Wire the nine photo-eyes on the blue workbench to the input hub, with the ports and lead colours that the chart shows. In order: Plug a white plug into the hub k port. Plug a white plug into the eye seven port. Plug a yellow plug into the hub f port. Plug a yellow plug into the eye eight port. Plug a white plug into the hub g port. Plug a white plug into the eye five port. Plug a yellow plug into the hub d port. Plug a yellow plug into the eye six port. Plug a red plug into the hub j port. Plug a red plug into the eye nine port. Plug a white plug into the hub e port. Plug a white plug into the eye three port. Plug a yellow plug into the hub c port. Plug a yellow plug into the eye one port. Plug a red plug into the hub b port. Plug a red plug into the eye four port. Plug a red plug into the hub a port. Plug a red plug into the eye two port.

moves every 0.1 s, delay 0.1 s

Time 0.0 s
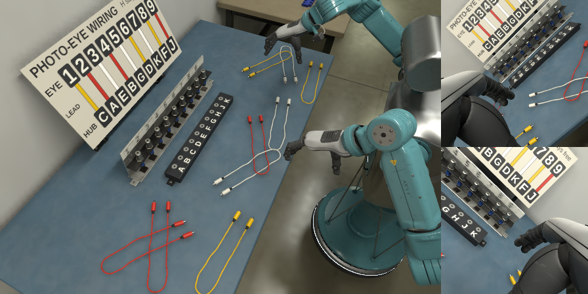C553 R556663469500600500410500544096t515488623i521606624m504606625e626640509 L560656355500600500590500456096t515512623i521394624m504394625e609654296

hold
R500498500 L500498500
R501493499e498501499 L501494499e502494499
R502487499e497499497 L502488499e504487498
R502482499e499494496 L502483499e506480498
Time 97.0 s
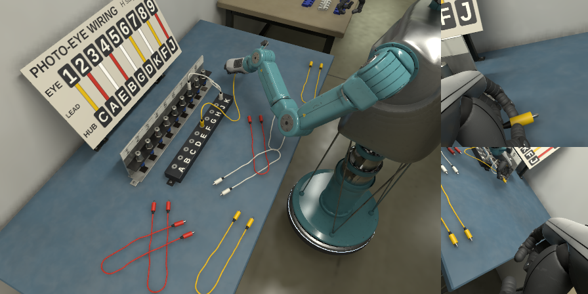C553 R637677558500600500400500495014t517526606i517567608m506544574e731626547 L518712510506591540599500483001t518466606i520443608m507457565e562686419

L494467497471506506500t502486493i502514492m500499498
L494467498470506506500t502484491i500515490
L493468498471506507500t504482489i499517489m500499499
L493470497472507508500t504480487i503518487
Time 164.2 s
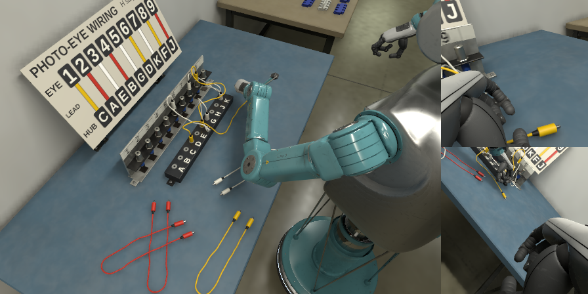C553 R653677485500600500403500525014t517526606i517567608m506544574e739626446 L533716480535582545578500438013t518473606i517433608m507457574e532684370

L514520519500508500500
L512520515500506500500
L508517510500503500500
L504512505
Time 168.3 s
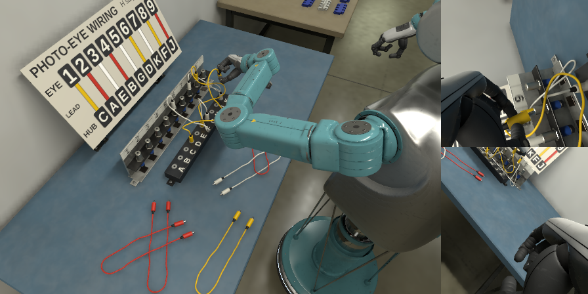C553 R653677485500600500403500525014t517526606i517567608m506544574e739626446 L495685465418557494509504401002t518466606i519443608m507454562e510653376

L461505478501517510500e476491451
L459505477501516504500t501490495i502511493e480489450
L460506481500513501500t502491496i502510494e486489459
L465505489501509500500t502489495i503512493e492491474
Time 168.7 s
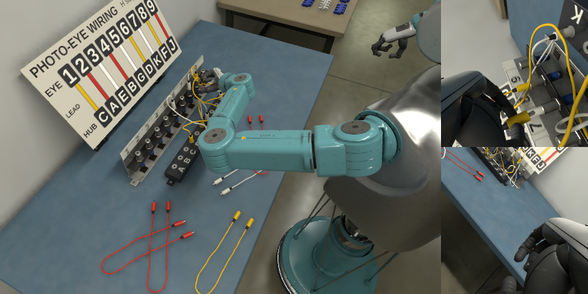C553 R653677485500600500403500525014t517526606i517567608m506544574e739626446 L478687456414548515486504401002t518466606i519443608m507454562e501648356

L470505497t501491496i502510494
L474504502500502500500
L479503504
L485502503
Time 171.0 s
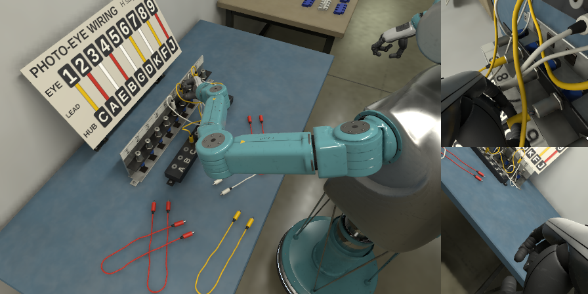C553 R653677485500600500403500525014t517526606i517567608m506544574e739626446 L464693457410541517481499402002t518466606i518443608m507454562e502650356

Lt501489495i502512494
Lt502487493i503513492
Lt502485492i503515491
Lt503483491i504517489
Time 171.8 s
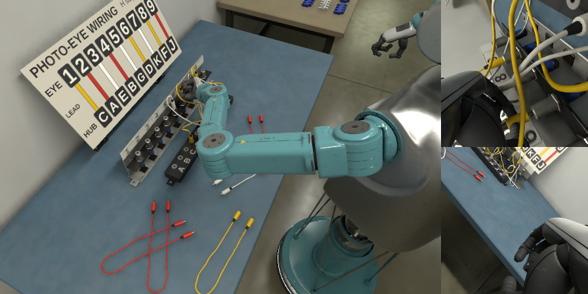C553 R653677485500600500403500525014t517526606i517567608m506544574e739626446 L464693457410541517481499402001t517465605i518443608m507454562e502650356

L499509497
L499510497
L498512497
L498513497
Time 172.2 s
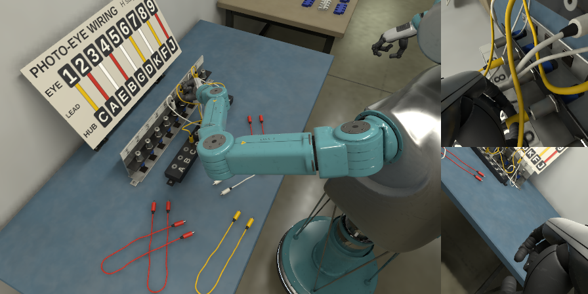C553 R653677485500600500403500525014t517526606i517567608m506544574e739626446 L464694457410541518481500402001t517464605i518443608m507454562e502651356

L499514498
hold
hold
L499507498
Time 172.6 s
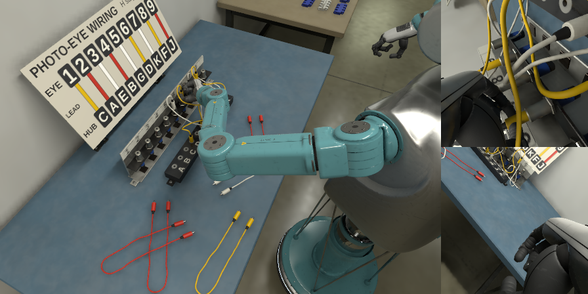C553 R653677485500600500403500525014t517526606i517567608m506544574e739626446 L464695457411541518481500402001t517464605i518443608m507454562e502651356

L499505499
L499503499
L500502499
L500501500
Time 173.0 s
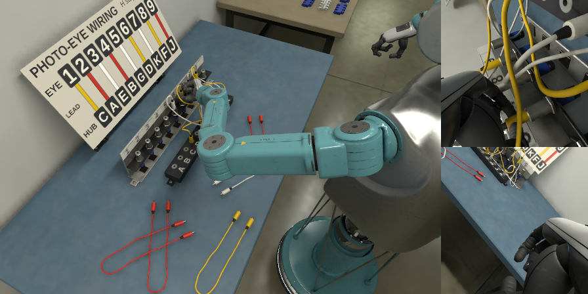C553 R653677485500600500403500525014t517526606i517567608m506544574e739626446 L464695457411541517481499402001t517464605i518443608m507454562e502651356

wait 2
Lt503482490i504519488m500501501
Lt501490495i502510494m500501505
Lt501500500i500499499m500503508
L499502499t500504502i499495500m500500507
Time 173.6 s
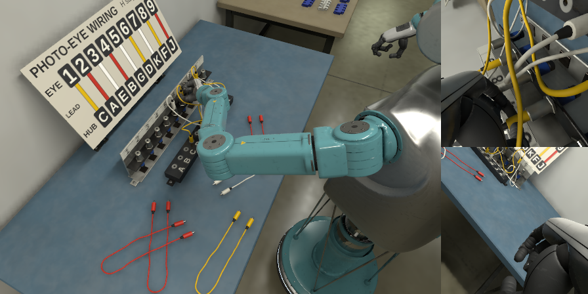C553 R653677485500600500403500525014t517526606i517567608m506544574e739626446 L464695457410541517481499402001t517465606i518442608m507456567e502651356

Li499495500m500500504
Lt500503501m500500502
L500501501i500497500m499500502
Lt500500499m499500502
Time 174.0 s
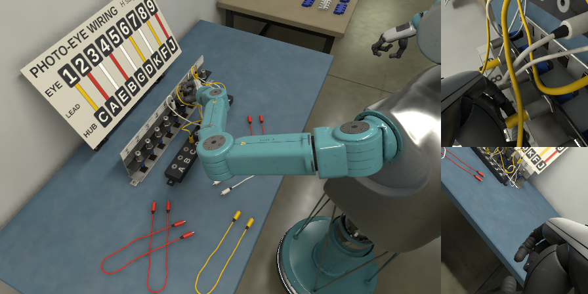C553 R653677485500600500403500525014t517526606i517567608m506544574e739626446 L464695456411541517481499402006t517469607i518438608m507457571e502651356

L502500501i500497499m500500502
L506498500m500500502
L514493499t500502500i499495500
L522487496i499498500
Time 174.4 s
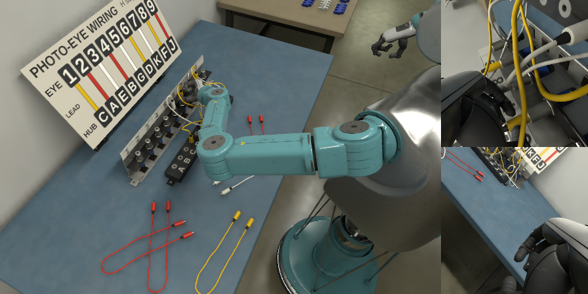C553 R653677485500600500403500525014t517526606i517567608m506544574e739626446 L467694456411541517481499402008t518469606i518435607m506456574e502651355

L529483494500499499500t500504500i500498500
L534481494500498498500e498493499
L533485495499494495500t500503500e499494507
L528493496499488489500
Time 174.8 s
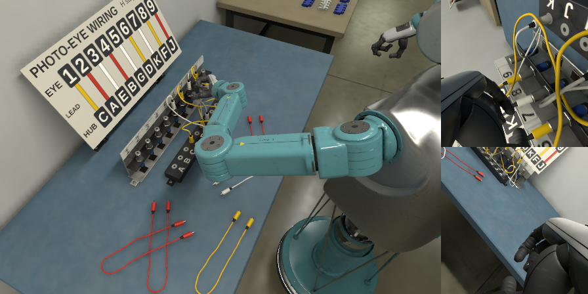C553 R653677485500600500403500525014t517526606i517567608m506544574e739626446 L480687453412545513485499401013t518473606i518433607m506456574e501648355

L524501498499483484500
L520504499499480481500
L519506498501479480500
L519506497503478480500
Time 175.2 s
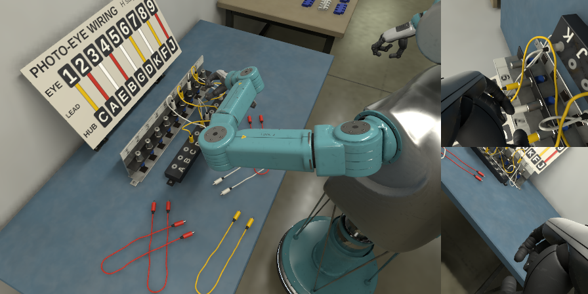C553 R653677485500600500403500525014t517526606i517567608m506544574e739626446 L490689451426567490513500401014t518474606i518433607m506456574e504650364

L519506496504478480500
L520505496506479480500
L521504495508479481500
L522503495509479482500e505506505
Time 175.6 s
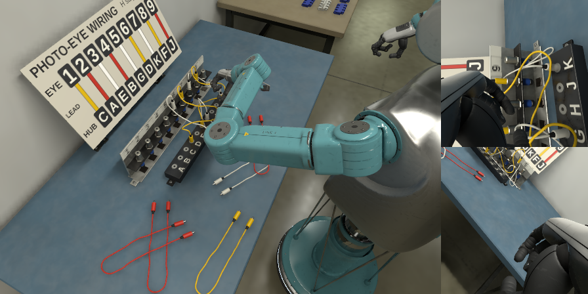C553 R653677485500600500403500525014t517526606i517567608m506544574e739626446 L500692449455587478544500410014t518474606i518433607m506456574e507654369

L522503494511479483500
L522504493512479483500
L522505493513479484500
L522504493514479486500
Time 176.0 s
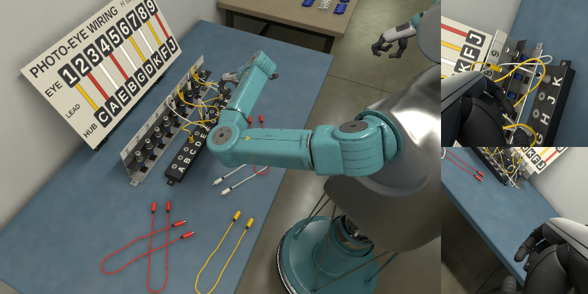C553 R653677485500600500403500525014t517526606i517567608m506544574e739626446 L510694447482597483567500425014t518474606i518433607m506456574e508657369

L523504492515479487500
L523505491516479488500
L523506491517478489500
L524508491518479491500
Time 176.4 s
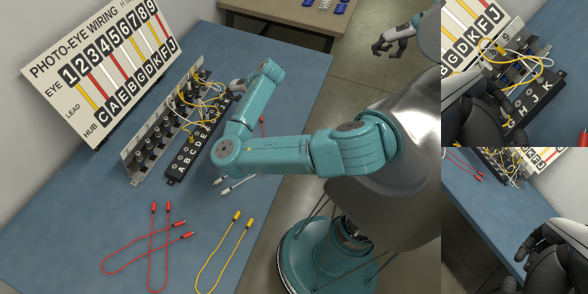C553 R653677485500600500403500525014t517526606i517567608m506544574e739626446 L522696444505600508589499454014t518474606i518433607m506456574e512667363

L526513491519479493500e513523486
L529521490520479494500
L530528490520479495500
L531532490520479497500
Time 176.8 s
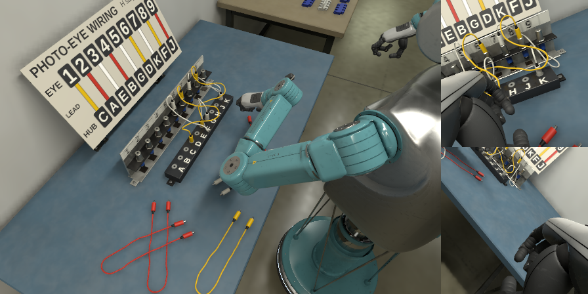C553 R653677485500600500403500525014t517526606i517567608m506544574e739626446 L534704440507592539599500484014t518474606i518433607m506456574e520679356

L528529492517482498500
L522521494513487500500
L513513496508492500500
L505506498503497500500
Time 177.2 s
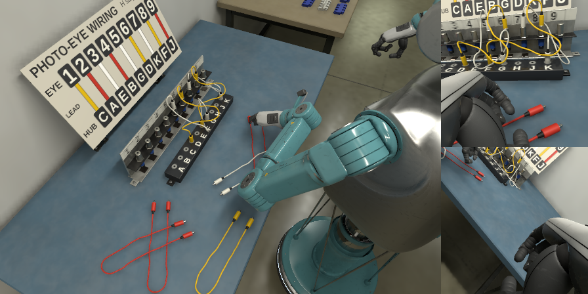C553 R653677485500600500403500525014t517526606i517567608m506544574e739626446 L543713438498582557600499504014t518474606i518433607m506456574e531688352

hold
hold
hold
L499503505e498498505
L498507510500499500500
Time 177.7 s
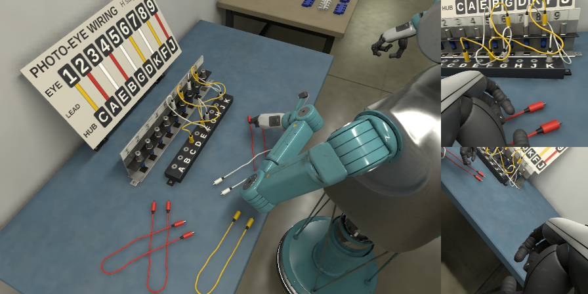C553 R653677485500600500403500525014t517526606i517567608m506544574e739626446 L543714439498582558600500505014t518474606i518433607m506456574e531688353

L498512517
L498515522500499500500
L498517521
L498517517
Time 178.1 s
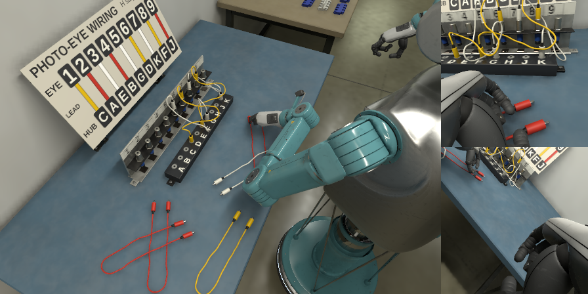C553 R653677485500600500403500525014t517526606i517567608m506544574e739626446 L542720447497582557600500506014t518474606i518433607m506456574e534689358

L499515511
L500512506
L500508503
L500504501
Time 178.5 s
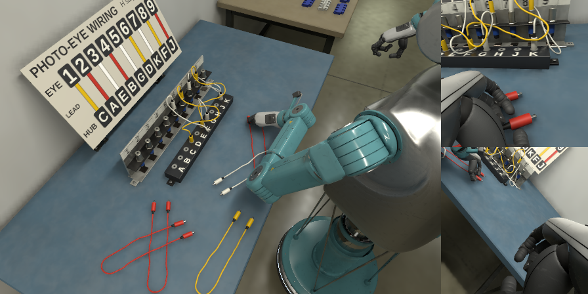C553 R653677485500600500403500525014t517526606i517567608m506544574e739626446 L542726451497582557600500506014t518474606i518433607m506456574e536690360

L500502500
hold
hold
Lt499500500
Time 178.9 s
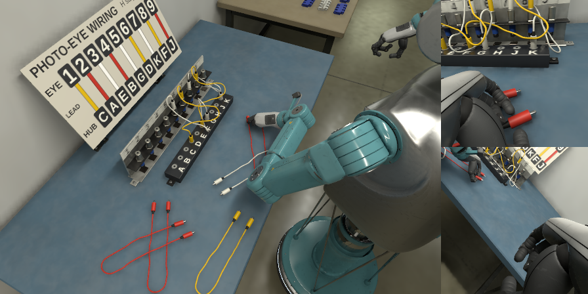C553 R653677485500600500403500525014t517526606i517567608m506544574e739626446 L542726451497582558600500506014t518474606i518433607m506456574e536690360

Lt500495500i500504500
hold
Li500504500
Li501504500
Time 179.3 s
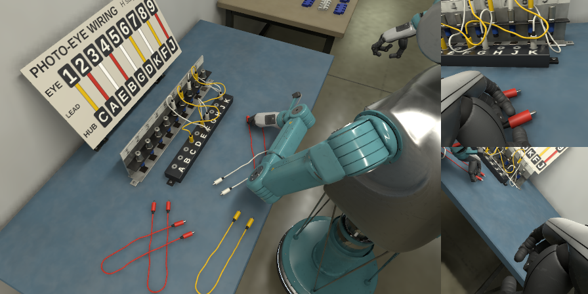C553 R653677485500600500403500525014t517526606i517567608m506544574e739626446 L542726451497582557600500506008t518470606i518436607m506457574e536690360

Li500504500
Lt499498500i500504500
Lt499497500i500504500
Lt500496500i501504500
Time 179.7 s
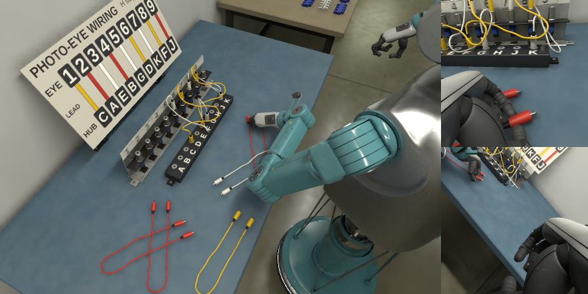C553 R653677485500600500403500525014t517526606i517567608m506544574e739626446 L542726451497582557600500506004t518468606i518440607m506457574e536690360

Lt500498500i500499500
Lt501494497i501506497m500500499
Lt501486492i502514491m500500497
Lt501484490i503517490
